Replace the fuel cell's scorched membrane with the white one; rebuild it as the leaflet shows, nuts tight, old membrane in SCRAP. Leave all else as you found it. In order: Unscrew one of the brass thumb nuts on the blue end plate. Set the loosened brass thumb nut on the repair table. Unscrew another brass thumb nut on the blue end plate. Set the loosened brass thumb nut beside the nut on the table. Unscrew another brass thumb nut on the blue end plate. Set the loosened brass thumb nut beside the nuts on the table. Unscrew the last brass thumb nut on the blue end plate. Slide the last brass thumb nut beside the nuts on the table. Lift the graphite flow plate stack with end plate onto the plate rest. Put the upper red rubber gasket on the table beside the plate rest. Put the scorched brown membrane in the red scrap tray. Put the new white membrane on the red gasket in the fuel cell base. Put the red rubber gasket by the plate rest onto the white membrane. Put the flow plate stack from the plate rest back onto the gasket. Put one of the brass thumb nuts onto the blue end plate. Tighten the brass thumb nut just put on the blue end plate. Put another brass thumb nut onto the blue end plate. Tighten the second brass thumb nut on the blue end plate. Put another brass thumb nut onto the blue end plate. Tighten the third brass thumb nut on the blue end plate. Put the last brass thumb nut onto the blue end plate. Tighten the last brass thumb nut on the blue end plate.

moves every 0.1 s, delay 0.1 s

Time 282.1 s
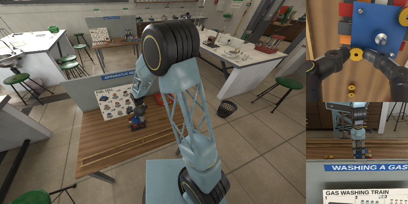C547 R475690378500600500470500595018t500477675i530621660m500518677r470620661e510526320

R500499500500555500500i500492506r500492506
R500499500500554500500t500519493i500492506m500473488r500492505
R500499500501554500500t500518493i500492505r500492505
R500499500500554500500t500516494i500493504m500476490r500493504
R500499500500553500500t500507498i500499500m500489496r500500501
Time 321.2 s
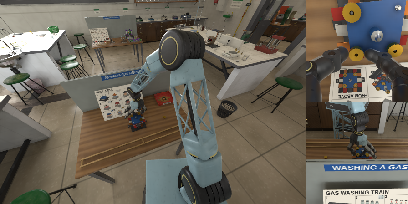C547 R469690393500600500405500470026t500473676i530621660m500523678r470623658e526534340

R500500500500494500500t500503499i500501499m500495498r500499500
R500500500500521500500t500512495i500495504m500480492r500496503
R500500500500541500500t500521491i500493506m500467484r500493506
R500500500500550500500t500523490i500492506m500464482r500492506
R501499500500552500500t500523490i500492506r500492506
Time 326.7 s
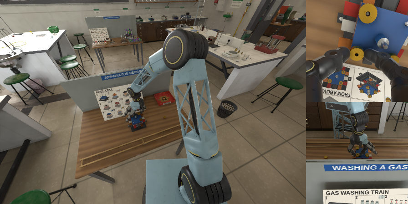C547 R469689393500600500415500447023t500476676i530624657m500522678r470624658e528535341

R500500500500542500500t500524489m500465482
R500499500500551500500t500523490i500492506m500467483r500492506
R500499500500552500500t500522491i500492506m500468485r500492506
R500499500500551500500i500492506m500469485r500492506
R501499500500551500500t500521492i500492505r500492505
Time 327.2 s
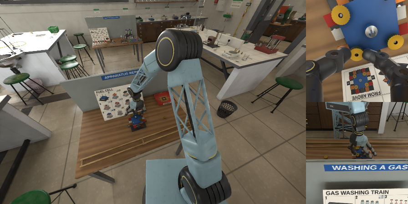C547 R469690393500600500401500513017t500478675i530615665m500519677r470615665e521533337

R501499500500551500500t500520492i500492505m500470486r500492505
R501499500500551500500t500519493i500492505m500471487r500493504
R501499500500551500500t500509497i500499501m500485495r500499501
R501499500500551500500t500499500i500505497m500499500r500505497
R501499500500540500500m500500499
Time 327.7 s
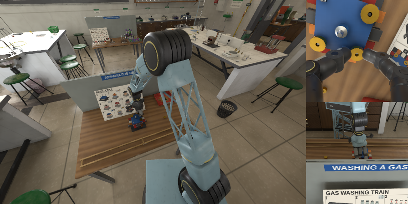C547 R469690393500600500454500589018t500478675i530604672m500519677r470605672e510532330

R500499500500519499500m500500499r500504498
R500499500500492499500t500500499m500500499
R500500500500467500500t500499500m500501500
R501500499500453500500t500497500m500502500r500499500
R501500499500448500500t500497500m500502500
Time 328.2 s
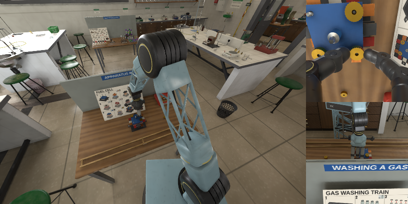C547 R470689394501600500475500597022t500476675i530610668m500521677r470611668e509532329

R499500499500448500500
R500500500500449500500t500500499r500500499
R500500500500449500500t500499500i500506495m500501500r500509493
R500500500500449500500i500510492m500502500
R500500500499449500500t500500501i500514489m500500501r500521484
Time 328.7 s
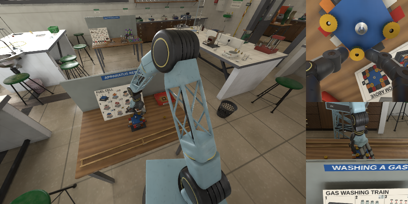C547 R469689393501600500404500527027t500474675i530611668m500524677r470604673e519533336

R500500500499449500500t500503501i500510492m500497501e519504513
R500500500500453500500
R500500500500471500500t500504500m500495500
R500500500500494500500t500503499i500500501m500494498
R500500500500521500500t500512495i500495504m500481492r500499500
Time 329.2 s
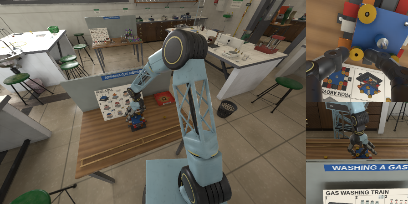C547 R469690393501600500415501447024t500475676i530624657m500522678r470622660e528535342

R500500500500541500500t500520491i500493506m500469485r500496504
R500499500500550500500t500522491i500490508m500467484r500492506
R500499501500552500500t500523490i500493505m500465482r500493505
R501499500500552500500t500524490i500496503m500464481r500492506
R501498500501551500500i500498501m500463481r500492505
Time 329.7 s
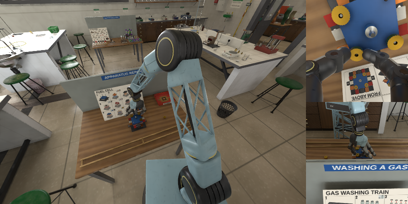C547 R469690393500600499401501513018t500478675i530611668m500519677r470614666e521533337

R501499500501551500500m500464482r500492505
R501499500500551500500t500522491m500466483r500497502
R501498500500551500500t500510496i500503498m500483493r500502499
R501499500500551500500t500499500i500504498m500499500r500504498
R501499500500540500500m500501500r500503498
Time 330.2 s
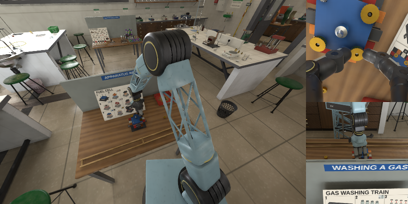C547 R469690393500600500454500589018t500478675i530604673m500519677r470607671e510532330

Rt500499500
R500499500500492500500
R500500500500468500500t500499500m500500499
R500500499500453500500t500497500m500502500
R500500499500448500500m500502499
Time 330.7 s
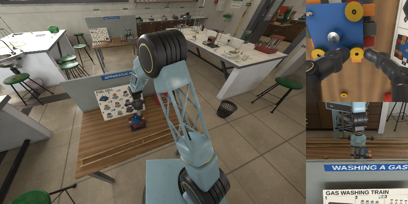C547 R470690393500600500467500594023t500476675i530607671m500522678r470607671e509532329

R500499500500448500500
R500500500500449500500t500500499i500501499r500505497
R500500500500449500500t500499500i500509494m500502501r500505496
R500500499500449500500i500511492r500512491
R500500500500449500500t500500501i500516487m500501501r500516487
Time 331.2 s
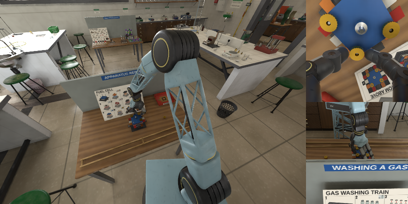C547 R469689393500600500404500527027t500474675i530609669m500524677r470609670e519533336

R500500500500449500500t500503501i500511491m500496501
R500500500500452500500
R500500500500470500500t500504500m500495500
R500500500t500503499m500495498r500500499
Rt500513495i500498502m500479491r500495504
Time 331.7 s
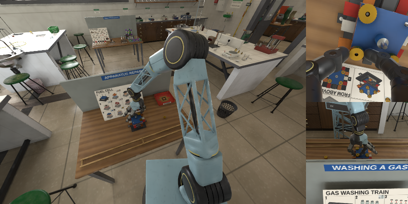C547 R469689393500600500416500446024t500475676i530624658m500522679r470625657e529535342

Rt500523490i500493506m500465482r500493506
R500500500500504500500t500526488i500490508m500462480r500492506
R500500500500521500500t500527488i500491507m500461479r500492506e489497492
R500499500500541500500i500492506r500492506
R500499500500550500500i500492505r500492505
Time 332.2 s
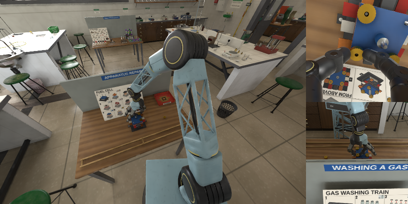C547 R469690393500600500410500457018t500477675i530616665m500519677r470616664e527535341

R500499501500552500500i500492505m500462480r500492505
R500499501500552500500t500525489i500492505r500492505
R500499501500552500500i500492505m500463481r500492505
R501499500500551500500i500492504r500492505
R501499500501551500500t500523490i500495503m500465482r500492504
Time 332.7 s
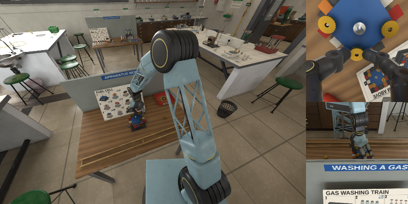C547 R469689393500600499413501549018t500478675i530604672m500519677r470604671e517533334

R501499500501551500500t500511496i500501500m500482493r500499500
R501499500500551500500t500499500i500505498m500499500r500505497
R501499500500540500500m500500499
R501499500500519500500t500499500m500500499
R501500500500492500500m500500499
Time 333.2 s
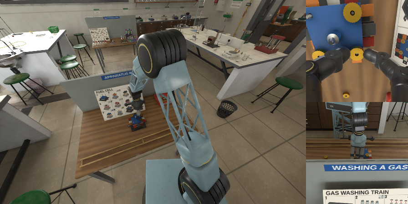C547 R469689393500600500484500599022t500476675i530604673m500521678r470603672e507532328

R501500500500467500500t500499500
R500500499500453500500t500498500m500501500
R500500499500449500500
R500500500500448500500t500499500
R500500500500448500500
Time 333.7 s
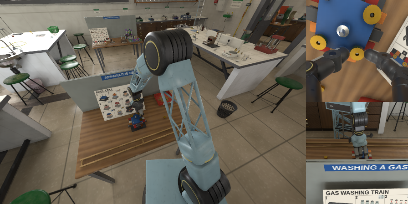C547 R469689393500600500434500575025t500474675i530605672m500523677r470604671e513532332

R500500500500449500500t500501500
R500500500500449500500t500499500i500508494m500502500r500510494
R500500500500449500500t500500501i500520485m500500501r500520486
R500500500500449500500t500503501m500497501
R500500499500453500500e516504511
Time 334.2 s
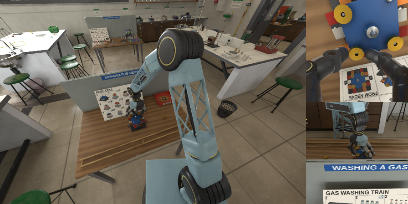C547 R469689393500600500401500488027t500474675i530612668m500524677r470613666e524534339

R500500500500471500500t500501500m500499500
R500500500500494500500t500507497i500499500m500489495r500499501
R500500500500521500500t500514494i500495504m500478490r500494505
R500500500500541500500t500521491i500493506m500469485r500493506
R500499500500551500500t500525489i500492506m500464481r500492506
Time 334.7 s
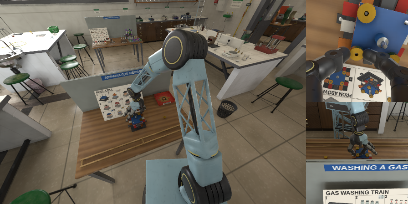C547 R469690393500600500410500457019t500477675i530622659m500519677r470622659e527535341

R501499500500552500500t500526488i500492506m500462479r500492506
R501499500500551500500t500527488i500492506m500461479r500492506
R501499500500551500500t500525489i500492505m500462480r500492505
R501499500500552500500i500492505r500492505
R501499500500551500500t500523490i500492505m500464482r500493505
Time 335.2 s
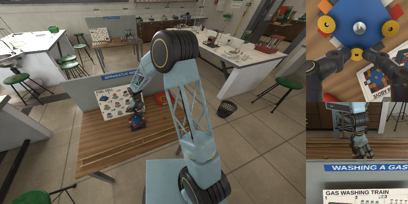C547 R469690393500600500413500549017t500478675i530611668m500519677r470610668e516533334

R501499500500551500500t500511496i500500501m500482493r500500501
R501499500500551500500t500499500i500505497m500499500r500504497
R501499500500539500500m500500499
R501499500500518500500t500499500i500504497m500500499r500502498
R500499500500492500500i500504498m500500499r500504497
